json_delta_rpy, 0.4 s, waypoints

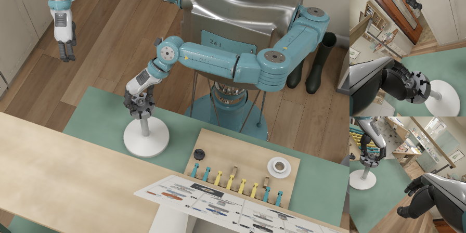R 426 -420 333, 0 0 -100, 94 34 0, 44, tips 15 17 124, 22 76 125, 4 76 125. L 468 -176 242, 5 0 -100, -77 63 -3, 33, tips 15 -23 124, 21 -71 126, 4 -71 125. Base. Camera 1098 232 1400, -46 -21 -86, -38 92 -2

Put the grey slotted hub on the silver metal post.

{"right": {"position": {"x": 0.0, "y": 0.9, "z": -0.7}, "rotation": {"roll": 0.0, "pitch": 0.0, "yaw": -0.2}, "grip": 0.46, "thumb": {"thumb_x": 0.0, "thumb_y": -0.6, "thumb_z": 0.0}, "index": {"index_x": -0.1, "index_y": -0.4, "index_z": 0.0}, "middle": {"middle_x": -0.5, "middle_y": -0.5, "middle_z": -0.4}}, "left": {"position": {"x": 0.0, "y": 0.0, "z": 4.0}, "grip": 0.40, "thumb": {"thumb_x": 0.1, "thumb_y": 4.3, "thumb_z": 0.0}, "index": {"index_x": -0.5, "index_y": -2.8, "index_z": 0.0}, "middle": {"middle_x": 0.0, "middle_y": -2.4, "middle_z": 0.0}}, "base": {"forward": 0.1, "left": 0.4, "turn_left": 0.0}}
